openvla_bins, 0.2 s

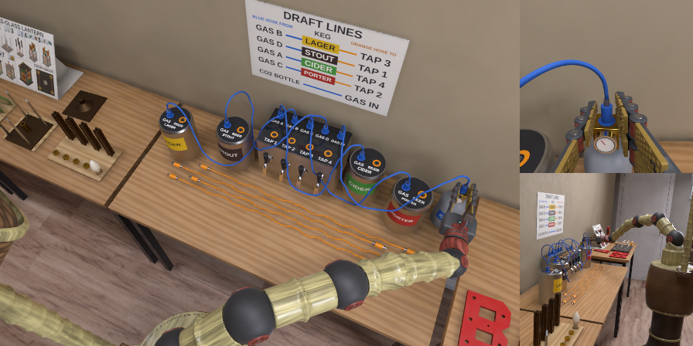R 650 55 1358, 40 -72 57, 91 30 -27, 28. Base. Camera 2242, -6 -53 -85

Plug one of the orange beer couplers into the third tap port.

116 146 107 126 126 129 61 128 128 128
